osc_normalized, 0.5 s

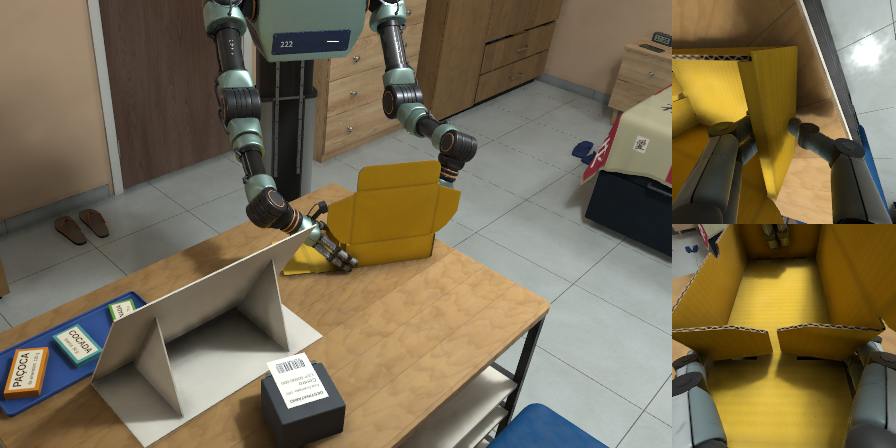R 628 -89 22, 2 79 -61, 100 -2 1, 126, tips 0 -90 136, 12 76 144, -12 72 146. L 630 131 36, 13 -38 -91, 14 92 -37, 4, tips 0 11 142, 12 -10 144, -12 -9 145. Base. Camera 1807 -626 955, -76 34 -56, 36 93 7

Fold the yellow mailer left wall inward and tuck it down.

[0.000, 0.000, 0.000, 0.000, 0.000, 0.000, -1.00, 0.000, -0.021, -0.008, 0.000, 0.031, -0.007, 0.000, 0.023, -0.007, 0.000, 0.037, -0.014, -0.418, 0.029, -0.067, 1.00, 0.000, 0.000, 0.007, 0.000, 0.018, -0.012, 0.000, 0.018, -0.014, 0.000, 0.000, 0.000]
